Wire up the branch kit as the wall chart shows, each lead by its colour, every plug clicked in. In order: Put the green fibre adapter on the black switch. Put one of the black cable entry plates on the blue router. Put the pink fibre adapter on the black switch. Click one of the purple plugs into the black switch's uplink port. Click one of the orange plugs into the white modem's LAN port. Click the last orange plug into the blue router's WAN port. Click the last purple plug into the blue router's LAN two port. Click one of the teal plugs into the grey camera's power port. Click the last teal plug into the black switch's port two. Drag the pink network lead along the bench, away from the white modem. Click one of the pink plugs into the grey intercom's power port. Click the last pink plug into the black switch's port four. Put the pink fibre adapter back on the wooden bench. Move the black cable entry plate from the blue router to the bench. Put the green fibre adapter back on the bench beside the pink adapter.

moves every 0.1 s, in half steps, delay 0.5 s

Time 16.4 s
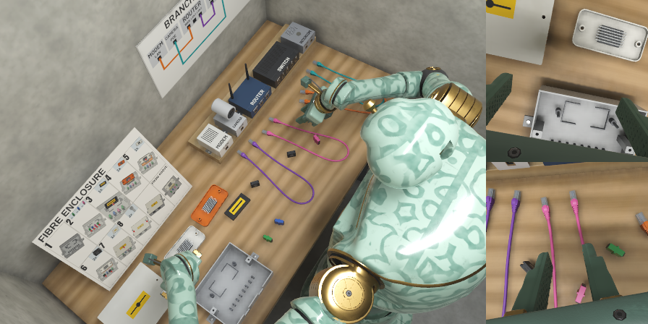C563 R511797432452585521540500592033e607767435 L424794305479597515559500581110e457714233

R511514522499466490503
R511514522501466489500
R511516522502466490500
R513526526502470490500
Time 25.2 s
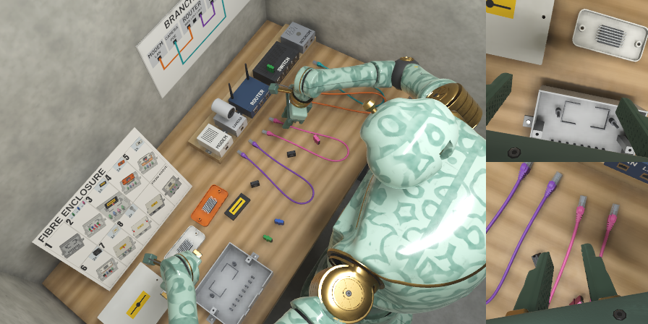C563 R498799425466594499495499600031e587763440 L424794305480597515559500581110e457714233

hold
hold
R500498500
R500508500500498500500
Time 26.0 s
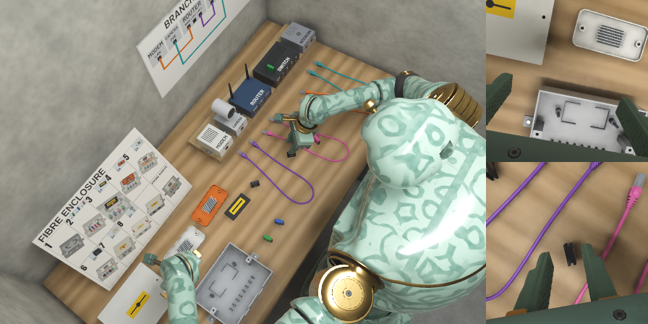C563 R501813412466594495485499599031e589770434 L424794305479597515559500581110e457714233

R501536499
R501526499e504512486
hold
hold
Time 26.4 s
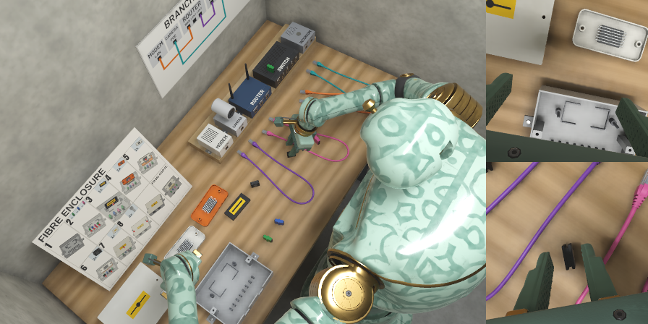C563 R501819412466594494481500598031e590771433 L424794305480597515559500581110e457714233

hold
R500500500500500500477
hold
hold
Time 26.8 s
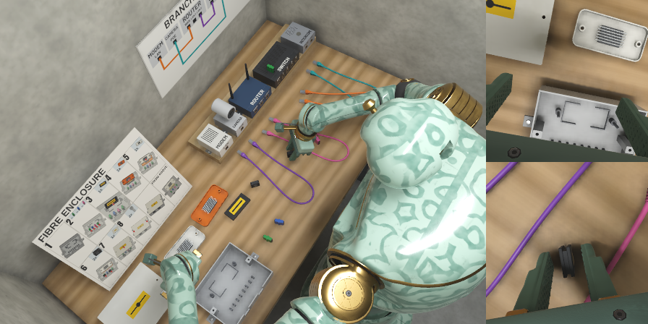C563 R501826412467594493480500598031e591774430 L424794305479597515559500581110e457714233

hold
hold
R500498500500500500497
hold
hold
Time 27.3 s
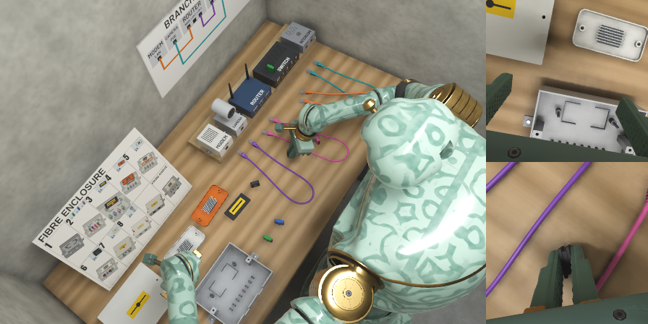C563 R501826412466594493480500598010e591774430 L424794305479597515559500581110e457714233

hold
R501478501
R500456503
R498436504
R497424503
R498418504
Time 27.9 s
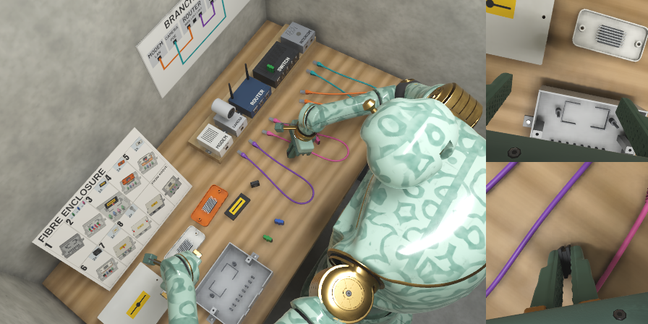C563 R501826412467594493480500598010e591774430 L424794305479597515559500581110e457714233

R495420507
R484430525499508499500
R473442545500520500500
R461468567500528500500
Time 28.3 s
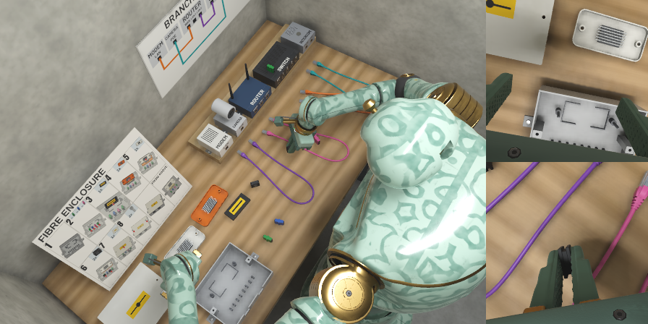C563 R501816413466594493480500598011e590771432 L424794305479597515559500581110e457714233

R451490581500534500500
R451498584500538500500
R453500582500538500500e459498493
R453500582501538501500
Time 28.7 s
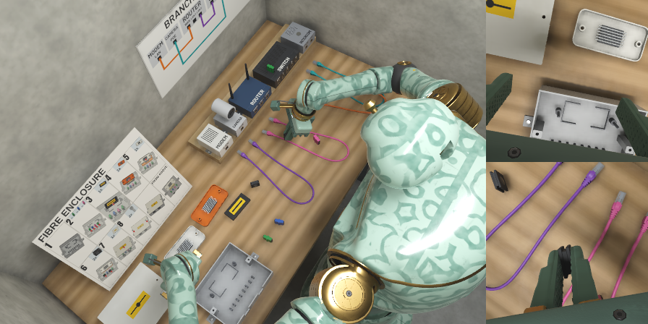C563 R499799417466594495484500599010e586765438 L424794305479597515559500581110e457714233

R454500581501540501500
R456500580501540501500
R456500577501538501500
R456502577501538501500
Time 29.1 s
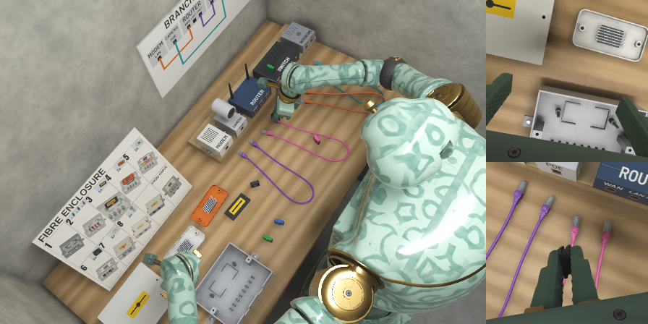C563 R488796434466594503510500599010e579761440 L424794305479597515559500581110e457714233

R459508571503536500500
R475530547503524500500
R489550521501510501500
R500546506501504501500
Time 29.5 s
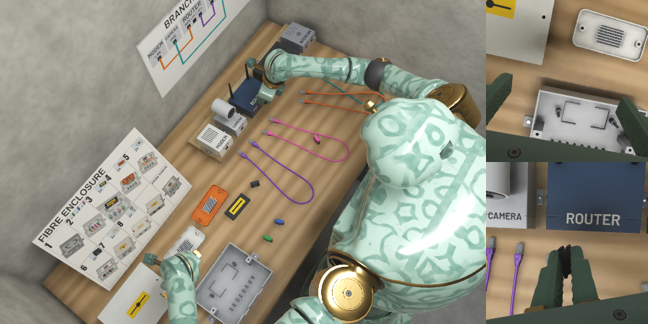C563 R478797451469594512538501592010e568759439 L424794305479597515559500581110e457714233

R503530500
R500516497
hold
R500502500
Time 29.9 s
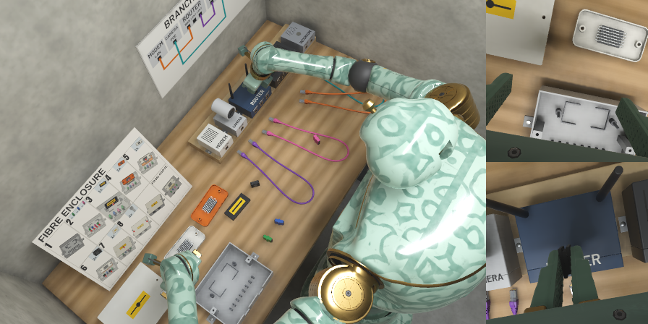C563 R471801464472594519557500582010e557755436 L424794305479597515559500581110e457714233

hold
R500502500500500500515
hold
hold
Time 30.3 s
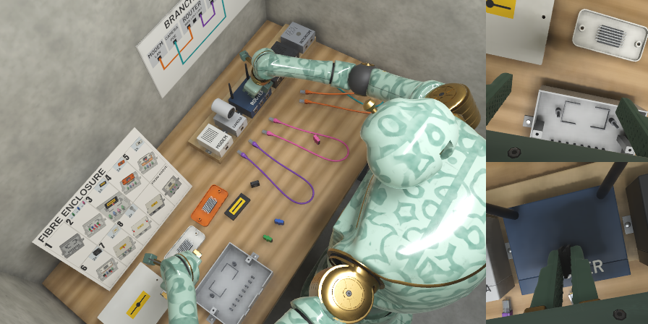C563 R471806464472594520558500581010e557757434 L424794305479597515559500581110e457714233

hold
R503496500
R503482500
R503466497
R521458484500504500500
